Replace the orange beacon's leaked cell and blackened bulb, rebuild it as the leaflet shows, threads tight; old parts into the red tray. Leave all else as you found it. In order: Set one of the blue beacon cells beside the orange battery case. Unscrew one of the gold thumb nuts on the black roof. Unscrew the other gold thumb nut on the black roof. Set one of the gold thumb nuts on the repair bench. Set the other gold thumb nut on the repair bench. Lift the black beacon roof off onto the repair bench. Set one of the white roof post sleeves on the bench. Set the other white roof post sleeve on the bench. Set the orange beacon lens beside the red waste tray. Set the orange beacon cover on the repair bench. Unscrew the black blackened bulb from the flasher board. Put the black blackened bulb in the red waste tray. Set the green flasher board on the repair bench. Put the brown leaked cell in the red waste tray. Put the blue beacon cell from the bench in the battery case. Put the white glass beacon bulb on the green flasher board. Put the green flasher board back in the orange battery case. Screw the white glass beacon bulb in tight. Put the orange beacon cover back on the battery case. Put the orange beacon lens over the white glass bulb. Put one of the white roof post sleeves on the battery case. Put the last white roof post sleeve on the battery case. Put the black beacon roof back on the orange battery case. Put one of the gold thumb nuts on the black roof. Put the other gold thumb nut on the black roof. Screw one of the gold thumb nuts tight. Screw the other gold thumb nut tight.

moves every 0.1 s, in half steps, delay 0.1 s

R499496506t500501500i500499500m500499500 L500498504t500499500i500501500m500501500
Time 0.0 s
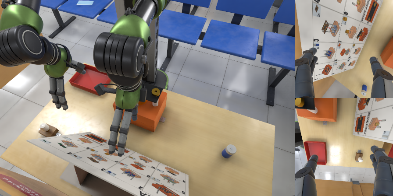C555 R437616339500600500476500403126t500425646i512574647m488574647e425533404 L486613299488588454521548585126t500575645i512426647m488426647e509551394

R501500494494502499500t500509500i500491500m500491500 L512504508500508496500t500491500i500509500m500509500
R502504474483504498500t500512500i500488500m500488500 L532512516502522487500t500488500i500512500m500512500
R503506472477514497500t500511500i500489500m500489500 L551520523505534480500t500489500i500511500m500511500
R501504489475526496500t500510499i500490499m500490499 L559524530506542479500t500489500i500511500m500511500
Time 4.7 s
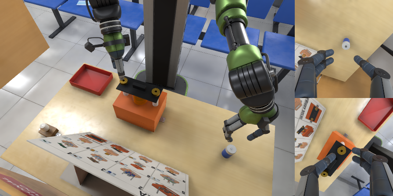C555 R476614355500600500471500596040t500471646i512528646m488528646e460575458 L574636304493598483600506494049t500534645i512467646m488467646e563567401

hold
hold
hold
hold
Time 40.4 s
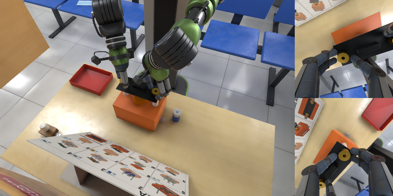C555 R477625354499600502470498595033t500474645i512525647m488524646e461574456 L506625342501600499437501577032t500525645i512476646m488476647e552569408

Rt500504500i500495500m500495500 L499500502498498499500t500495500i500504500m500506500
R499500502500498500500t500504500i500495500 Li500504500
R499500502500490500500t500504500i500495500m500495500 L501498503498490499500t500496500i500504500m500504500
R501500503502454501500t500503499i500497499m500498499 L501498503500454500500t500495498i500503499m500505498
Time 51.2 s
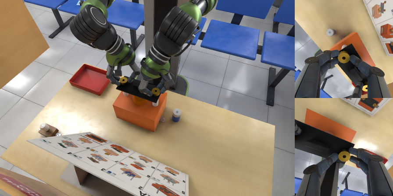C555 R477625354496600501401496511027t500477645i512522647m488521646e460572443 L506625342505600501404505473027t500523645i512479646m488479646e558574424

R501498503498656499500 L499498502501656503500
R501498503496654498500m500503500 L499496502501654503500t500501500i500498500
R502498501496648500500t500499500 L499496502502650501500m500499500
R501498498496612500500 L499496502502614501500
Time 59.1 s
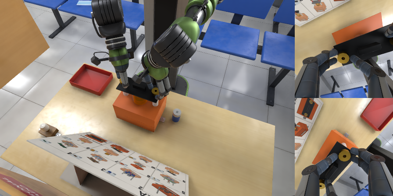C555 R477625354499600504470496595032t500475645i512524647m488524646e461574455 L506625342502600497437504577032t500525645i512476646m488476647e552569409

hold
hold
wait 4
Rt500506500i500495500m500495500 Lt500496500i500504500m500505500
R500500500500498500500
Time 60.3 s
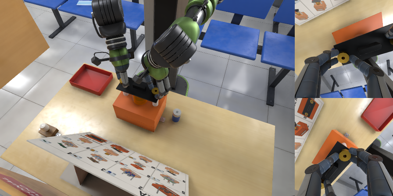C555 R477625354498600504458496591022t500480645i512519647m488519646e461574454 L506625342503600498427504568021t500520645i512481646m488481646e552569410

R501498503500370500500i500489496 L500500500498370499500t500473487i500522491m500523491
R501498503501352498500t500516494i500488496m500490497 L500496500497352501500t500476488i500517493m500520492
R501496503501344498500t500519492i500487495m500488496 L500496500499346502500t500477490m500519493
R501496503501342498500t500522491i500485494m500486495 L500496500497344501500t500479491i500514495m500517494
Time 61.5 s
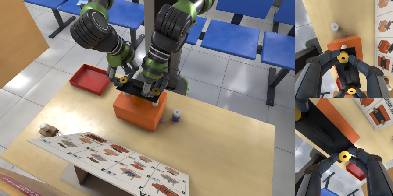C555 R477625355496600498411496454020t500481645i512518646m488518646e460569434 L506625342503600503435504424019t500518644i512483646m488482646e559574428

hold
Lt500489497i500508497m500510497
Rt500511496i500492497m500492497 Lt500494498i500504498m500505498
Rt500501500i500499500m500499500 Lt500499500i500501500m500501500
R500496500500522500500t500499500i500501500m500501500 L500498504500522500500t500501500i500499500m500499500
R500496500500564500500t500497500i500502500m500502500 L500498504500564500500t500502500i500498500m500498500
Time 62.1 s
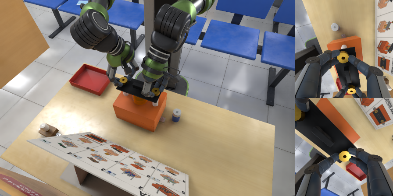C555 R477625355496600498410496456023t500479645i512519646m488519646e460569435 L506625342503600503433504426022t500520645i512481646m488481647e559574428

R500498500500608500500t500497500i500503500m500503500 L500500504500606500500t500503500i500497500m500497500
R500500500500636500500i500503500 L500500504500636500500
R501500503500650500500t500499500 L498498504500650500500t500501499
R501498503498654499500t500499500i500502500m500502500 L499496502501654503500
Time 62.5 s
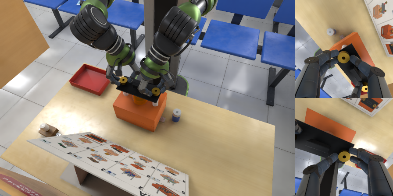C555 R477625354495600502402495520028t500477645i512522646m488522646e460572443 L506625342505600501402506482027t500523645i512479646m488478647e558574423

R502498501497654501500t500498500i500502500 L497496501501656503500i500498500m500498500
R500498500496652500500 L499498502502654501500t500501501
R501498498496638500500m500501500 L498498504502638501500t500502501i500498500
R501498498496594500500 L499496502502594501500m500499500
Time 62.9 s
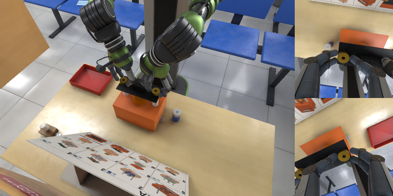C555 R477625354497600505442494581031t500475645i512524646m488523646e461574453 L506625342504600497416505554029t500523645i512477646m488477647e553570412

R503496499496550500500 L501496503502550501500i500499500
Ri500501500 Li500499500
Rm500501500 Lt500501500
hold
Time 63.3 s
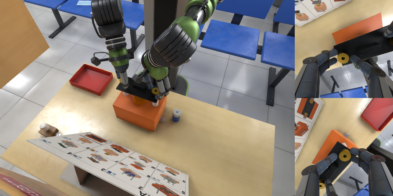C555 R477625354499600504470496595032t500475645i512524646m488524646e461574454 L506625342502600496437504577032t500525645i512476646m488476647e552569410

Rt500501500i500499500m500499500 Lt500499500i500501500m500502500
Rt500504500i500496500m500496500 Lt500496500i500505500m500505500
R499500502 L499500502501498498500
R499500502500498500500t500504500i500496500m500496500 Lt500496500i500505500m500505500
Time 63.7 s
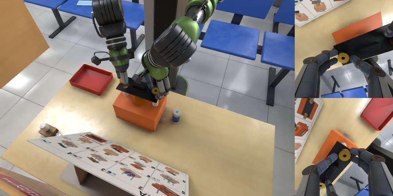C555 R477625354499600504470496595026t500478645i512521646m488521646e461574454 L506625342503600497436504577025t500522645i512480646m488479647e552569409

R498500504500496500500t500504500i500496500m500496500 L501500503500496500500t500499500i500501500m500502500
R498498504500464500500t500506498i500496499m500496499 L501500503500464500500t500492497i500506498m500508497
R500498504500420500500t500518492i500486495m500486495 L501500503500420500500t500486494i500511496m500513495
R501498503500378500500t500529484i500478490m500478490 L499498502500378500500
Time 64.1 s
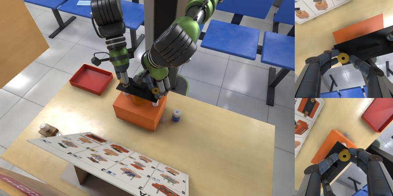C555 R477625354497600504448495585020t500481644i512518645m488519646e461574454 L506625342504600498420505559020t500519644i512483645m488481646e553570411

R503498504500356500500t500527486i500481492m500479491 L500496500500356500500t500485494i500510496m500513495
R503496504500346500500i500482493 L500496500497346501500t500483493i500512496m500515495
R502496505501342498500t500525488 L500496500497344501500t500479491i500514494m500518493
R500496504501344498500 L500496500497346501500t500477489i500516493m500520492
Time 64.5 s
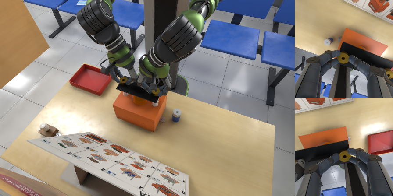C555 R477625354494600501404494528019t500482644i512517645m488518645e460572445 L506625342506600501401506490019t500519644i512484645m488482646e557573421

R500496504502346496500 L500496500497348501500
R498496504502378496500 L499496502496378503500m500519492
R499496502502424496500 L499496502495424502500i500515494
R499496502503464499500
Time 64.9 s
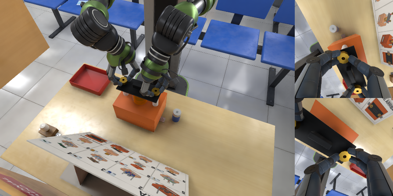C555 R477625355496600498409495459019t500482644i512517645m488518645e460569436 L506625342503600504431505428018t500518643i512484645m488483646e559574428

hold
hold
R499496502500500500500t500519492i500487495m500484494
Rt500512496i500492498m500490497 Lt500484494i500511496m500513495
Rt500504499i500498499m500497499 L499496502500500500500t500495499i500503499m500504499
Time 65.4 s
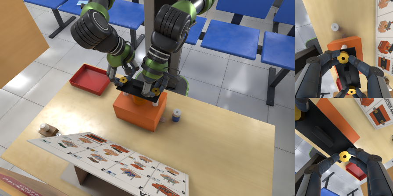C555 R477625355496600498411495454020t500481644i512517646m488519646e460569434 L506625342503600503435504424019t500519644i512483645m488482646e559574428

R499496502500512500500t500499500i500501500m500501500 L499496502500512500500t500501500i500499500m500499500
R500498500500554500500t500498500i500502500m500502500 L498496504500552500500t500502500i500498500m500498500
R500498500499600502500t500498500i500502500m500502500 L500498504501598498500t500503500i500498500m500498500
R500500500499634502500i500502500 L500498504500634500500
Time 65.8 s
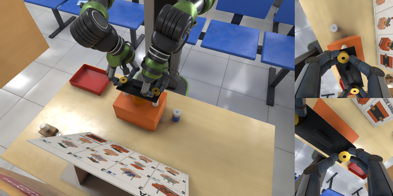C555 R477625354495600499403495476024t500479644i512519646m488521646e460570437 L506625342505600503420505441024t500522644i512481646m488480646e559574427

R501500503498648499500 L498498504502650501500
R501498503496654498500t500500499 L498498504501656503500t500499499
R501498503496654498500 L497496501501656503500
R500498500496652498500 L499498502501654503500
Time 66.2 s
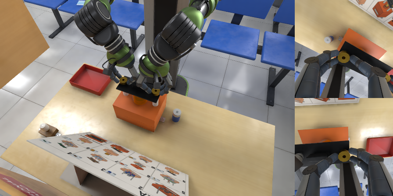C555 R477625355496600504424494564026t500478644i512520646m488522646e460573449 L506625342505600498405506531025t500522644i512480646m488479646e556572418

R501498498496642500500 L498498504504644502500
R501498498496604500500 L498496504504604502500
Rt500501500 Lt500500501i500498500m500498500
Rt500500501i500502500m500501500 L501498503m500498500
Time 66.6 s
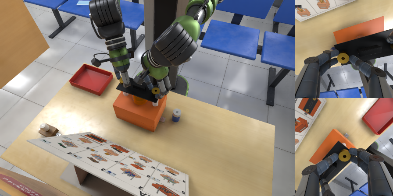C555 R477625354498600504469495595026t500478644i512521646m488522646e461574454 L506625342503600497435504576026t500522644i512479646m488478646e552569410

Rm500501500
Lt500501500
Rt500499500i500501500m500501500 Lt500502501i500498501m500499500
Rt500503501i500497501m500496501 Lt500498501i500503501m500504500
L501498503498500499500
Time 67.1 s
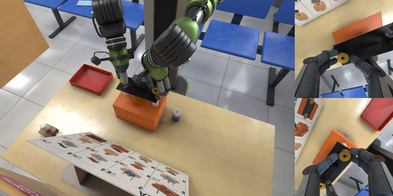C555 R477625354498600504470496595026t500478645i512521646m488522647e461574454 L506625342503600497436504577027t500522645i512478647m488478646e551569409

R500498504m500496500 Li500505500
R500498504500498500500t500501499i500499499m500498499 L501498503t500497499i500503499
R500498504500472500500t500508497i500494498m500493497 L500500500500474500500t500487495i500510496m500510496
R501500503502428501500t500509496i500493497m500493497 L500500500500428500500t500478490i500517493m500518493
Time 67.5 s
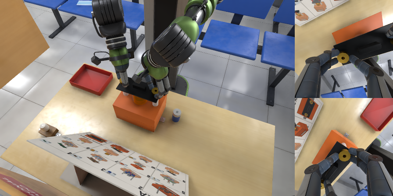C555 R477625354498600504467496594022t500480645i512519646m488519646e461574454 L506625342503600497434505575022t500520645i512482646m488480646e552569410

R503498504502386501500t500511496i500493498m500493498 L500498500500384500500t500477489i500517493m500519492
R503498504501360498500t500514494i500492497m500491497 L500496500498358499500i500516494m500519493
R503498504501348498500t500517493i500489496m500488496 L502496501497348501500t500477490i500516494
R501498503501344498500t500519491i500488495m500487495 L502496501497344501500m500519493
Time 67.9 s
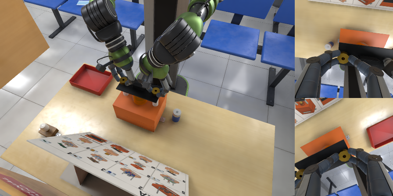C555 R477625354495600503415494552019t500481644i512517645m488518646e460573449 L506625342506600500402506516019t500518644i512484645m488482646e556572418

R500496504501342498500t500521490i500486494m500485494 L502496501497344501500
R500496504501342498500t500522490i500484494m500483494 L501496503497344501500
R500496504502368496500t500523489m500483493 L499496502496370503500
R501496503502416496500i500483494m500482493 L499496502496416503500t500478490i500514494m500517493
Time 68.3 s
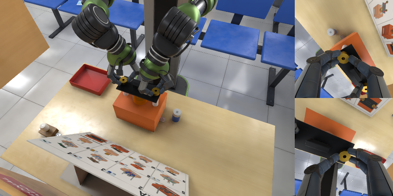C555 R477625355494600498405494470018t500482644i512517645m488518646e460570438 L506625342505600504423506437019t500519644i512484645m488482646e558574426

Lt500479491i500514495
Ri500483493
L498496504498496499500
R500496500500498500500 Lt500480492i500514495m500517494
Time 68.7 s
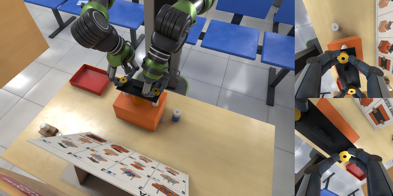C555 R477625355496600498411495455018t500482643i512517645m488518646e460569435 L506625342503600504435505424019t500519644i512483646m488482646e559574428

Lt500481492
Li500513495m500516494
Rt500517493i500487495m500487495 Lt500486495i500510497m500512496
Rt500506498i500496499m500495499 Lt500495499i500504499m500504499
R500496500500508500500t500499500i500501500m500501500 L498498504500510500500t500501500i500499500m500499500
R500496500500550500500t500498500i500502500m500502500 L498498504500548500500t500502500i500498500m500498500
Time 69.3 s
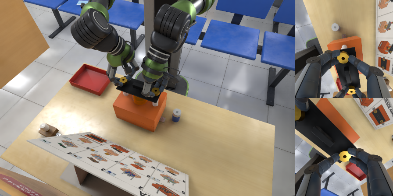C555 R477625355496600498411495455020t500481644i512518645m488519646e460569435 L506625342503600504434505425021t500520645i512482646m488480646e559574428

R500498500500596500500t500498500i500503500m500503500 L500498504501596498500t500503500i500497500m500497500
R500498500500632500500i500502500 L500498504500632500500m500497500
R499498502500648500500 L498498504500650500500i500498500
R499498502498654499500 L496498503501654503500t500500499
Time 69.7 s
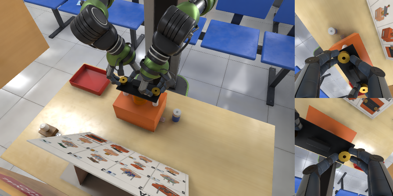C555 R477625354494600501401494514026t500478644i512520645m488522646e460572443 L506625342506600501403507476027t500523645i512480646m488477646e558574424

R501498503498654499500 L497496501501656503500
R502500501497654501500t500500499 L499496502503654504500
R500498500496646500500 L499496502504648502500i500498500
R501498498496608500500 L498498504504608502500t500501501m500499500
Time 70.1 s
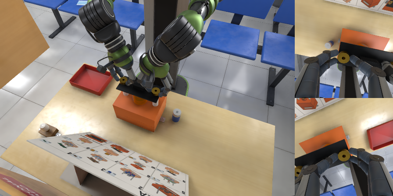C555 R477625355497600506446493584026t500478644i512521645m488522646e461574452 L506625342504600497418506557028t500523644i512479646m488477646e553571413

L498498504502562501500t500502501i500497500
Ri500501500
Rt500500501 Lm500499500
Ri500501500 Lt500501501
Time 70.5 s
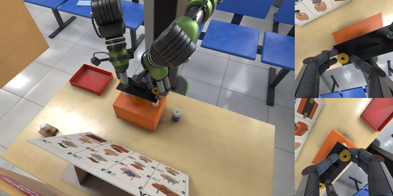C555 R477625354499600505470495595026t500478643i512521646m488522646e461574454 L506625342503600496436505577031t500524645i512476646m488476646e552569410

hold
Rt500501502i500497501m500496501 Lt500496500i500505500m500505500
Rt500502501i500497501 L502498501t500495500
Lt500495500
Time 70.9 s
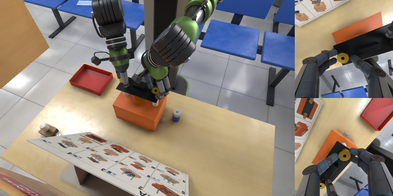C555 R477625354498600505470495595025t500478645i512521646m488521647e461574454 L506625342503600496437505577029t500524645i512478646m488477647e551569409

Ri500499499m500499499 Lt500497499
R501500503500478500500t500508497i500494498m500494497 L502498501500476500500t500486495i500510497m500510497
R500500504500434500500t500513495i500490496m500490496 L502500501499432497500t500476489i500518493m500519493
R501498503500390500500t500513494i500490496 L500500500498388499500t500475488i500519492m500520492
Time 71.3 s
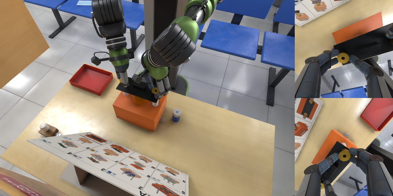C555 R477625354498600505464495593021t500481645i512520646m488518646e461574454 L506625342503600497432505573021t500520645i512482646m488481646e552570411

R503498504500360500500t500515494i500489496m500489496 L500498500498360499500t500476489i500517493
R503496504500348500500t500517492i500488496m500488495 L502496501499348502500t500478491i500514495m500518493
R503496504501344498500t500522490i500485495m500484494 L502496501499344502500t500479491
R501496503501342498500t500523489i500484494m500484493 L501498503499344502500t500480491i500513495m500517493
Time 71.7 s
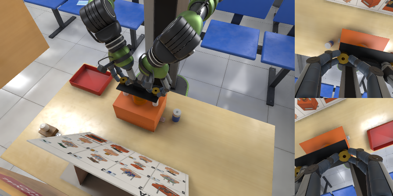C555 R477625355494600502411493545018t500482644i512518645m488517645e460573446 L506625342506600500400506508019t500519644i512484645m488482646e556573420

R500496504501342498500t500524489i500482493m500482493 L501498503497344501500t500480492m500516494
R500496504502364496500 L501496503497366501500t500481492i500512496
R501496503502410496500 L499496502495410502500
hold
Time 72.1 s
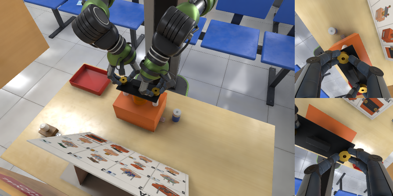C555 R477625355495600497408494461018t500482643i512518645m488517645e460569436 L506625342504600505430506429019t500519644i512483646m488482646e558574427

L498496504497484501500
Rt500522490i500483494 Lt500482493m500516494
hold
Rt500517493i500486496m500486495 Lt500486495i500510497m500512496
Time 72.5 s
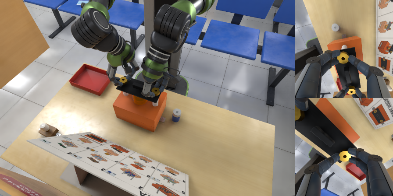C555 R477625355495600498411495454018t500482643i512518646m488517646e460569435 L506625342504600504435505424019t500519644i512483646m488481646e559574428

Rt500507498i500495499m500494499 Lt500494499i500504499m500505499
R500496500500506500500t500499500i500501500m500501500 L498498504500506500500t500501500i500499500m500499500
R500496500500544500500t500498500i500502500m500502500 L497498505500544500500t500502500i500498500m500498500
R500498500500590500500t500497499i500503499m500503499 L499500506501590498500t500503500i500497500m500497500
R500498500500628500500 L499498506500630500500i500497500m500497500
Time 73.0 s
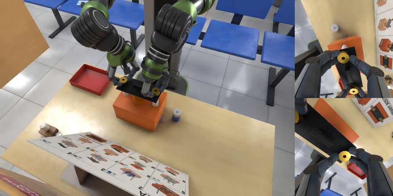C555 R477625355494600499404494472024t500479644i512520646m488520646e460570437 L506625342505600504422506438025t500522645i512481646m488479646e558574427

R499498502500648500500t500499500 L498498504500648500500
R500498500498654499500 L497498501501654503500t500501499
R502498501497656501500 L497496501501656503500
R500498500496654500500 L499496502503654504500
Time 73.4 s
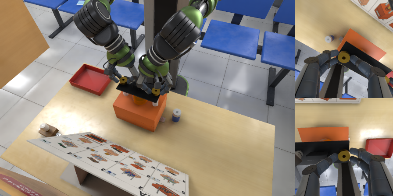C555 R477625355495600505421493561026t500478644i512522645m488521645e460573448 L506625342507600498404507527028t500523644i512479646m488477647e556572419

R501498498496648500500 L500496504503650504500i500498500m500499500
R501498498496612500500t500501499 L498498504504614502500
R501498498496566500500 L498498504502568501500t500501501i500498500m500499500
Rt500501500i500500501m500502501 Li500498500m500499500
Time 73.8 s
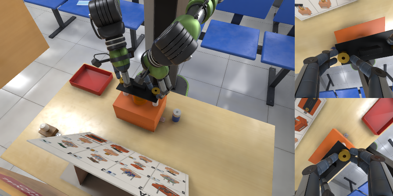C555 R477625354498600505467494594026t500478643i512522645m488521645e461574453 L506625342503600496434505575030t500524644i512477646m488476647e552570410

Rt500498501i500501501 Lt500501501
Rm500502501
hold
Rt500502501i500496500m500496500 Lt500496500i500504500m500505500
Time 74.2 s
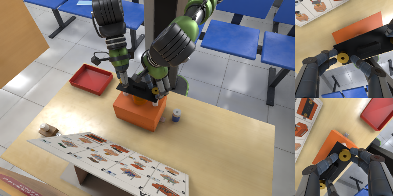C555 R477625354498600505470495595028t500477644i512522646m488522646e461574454 L506625343503600496437505577031t500525645i512476646m488476647e551569410

R500500504
R500500504500498500500t500503501 L502498501500498500500t500496500i500504500m500505500
Rt500504500i500501500m500497500 Lt500496500i500504500m500504500
R501498503500480500500t500506498i500496499m500496499 L502498501500480500500t500489497i500508498m500509497
R501498503500438500500t500514494i500489496m500489496 L500500500498438499500t500478490i500517494m500518493
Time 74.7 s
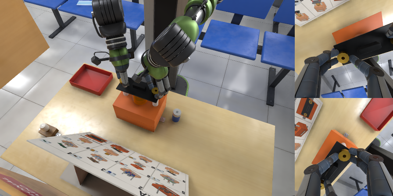C555 R477625354498600505469495595023t500480645i512521646m488519646e461574454 L506625342503600496436505577024t500521645i512480646m488481647e552569410

R502498505502394501500t500516493i500486496m500488496 L500500500498394499500t500477489i500517493m500518492
R502498505500364500500t500517492i500486495m500487495 L500498500498362499500t500476489i500517494m500519493
R503498504501348498500t500520491i500486495m500486495 L500498500500348500500t500475488i500518493m500520492
R503498504501344498500t500522490i500485495m500486494 L502498501499344502500t500474487i500519492m500521491
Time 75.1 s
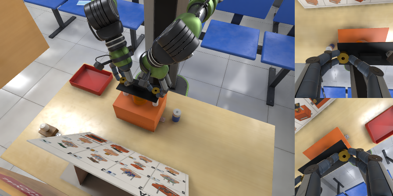C555 R477625355494600503418493556019t500481644i512517645m488516645e460573449 L506625342507600499402507521019t500519644i512483646m488483646e555572418

R503496504501342498500t500524488i500483493m500484493 L502496501497342501500t500475488m500520492
R500492504501342498500t500524488m500483492 L502492501497342501500
R500490504502360496500i500482493 L502490501497362501500t500475489i500518493
R501488503502406496500t500525488m500482492 L500490500496406503500
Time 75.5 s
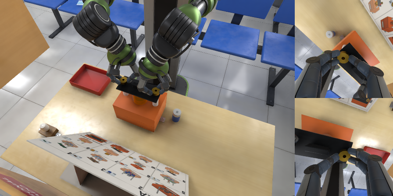C555 R477625355493600498402493483018t500482644i512518645m488516645e460570438 L506625342506600505415508447019t500519644i512483646m488483646e558574426

hold
R501490503501482498500 Lt500476489i500517493m500519492
hold
Lt500478490m500518493
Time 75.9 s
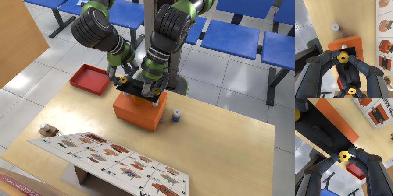C555 R477625355495600498411495454018t500482644i512518646m488516646e460569435 L506625342504600505435506424019t500519644i512482646m488483646e558574428

hold
Rt500520491i500484494m500484494 Lt500481492i500514495m500515494
R502494501t500509497i500493498m500493498 L501494503t500492497i500506498m500507498
R502498501500504500500t500499500i500501500m500501500 L501498503498504499500t500501500i500499500m500499500
R502498501499540502500t500498500i500502500m500502500 L500500504500540500500t500502500i500498500m500498500
R502500501499586502500t500497500i500503500m500503500 L500500504501586498500t500503500i500497500m500497500
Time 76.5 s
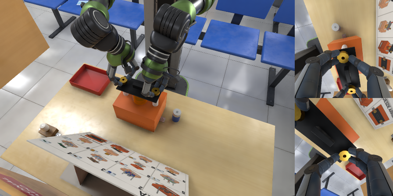C555 R477624355495600498409494458022t500480644i512520646m488519646e460569435 L506624342504600504431506428023t500521645i512480646m488481647e558574427

R502500501500626500500 L500500504501626498500t500503500i500497500m500497500
R500502500500646500500m500501499 L498500504500646500500
R500500500498652499500 L498500504501654503500
R499500502498654499500 L499498502501656503500
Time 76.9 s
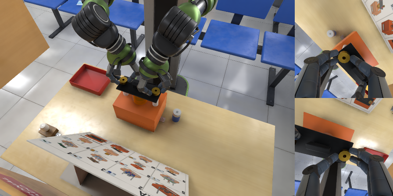C555 R477625354493600503405493531026t500478644i512522646m488521646e460572445 L506625342508600500401508493029t500524645i512477646m488478647e557573421

R501498503496656498500i500501500m500502500 L501498503503656504500i500499500m500498500
R500498500496654500500t500499500 L500498504504654502500
R501498498496616500500i500501500 L499498506504618502500t500501501i500499500
R500498500496568500500 Lt500501501i500499500
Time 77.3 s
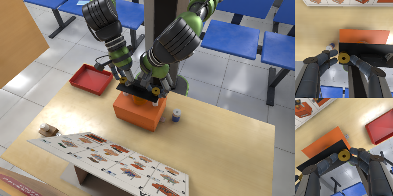C555 R477625355497600506452493587027t500478644i512522646m488522646e461574453 L506625342505600496422507563030t500524645i512477647m488477647e552570411

Rt500499501i500501500m500501501 L500498504503528499500
Rt500498501m500502501 Lt500501500m500499500
Rt500498501i500501500
R501500503i500501500
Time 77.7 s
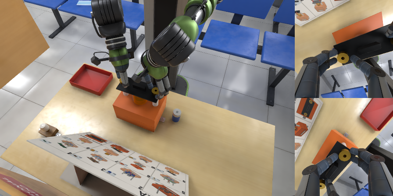C555 R477625354499600505470495595030t500476645i512523646m488523646e461574454 L506625343504600496437505577032t500525645i512476647m488476647e551569410

Rt500504500i500496500m500495500 L502498501500500500500t500495500i500505500m500506500
Lt500495500
Rt500504500m500495500 Li500505500
Rt500501500i500499500m500499500 L501500503500498500500i500502499m500502499
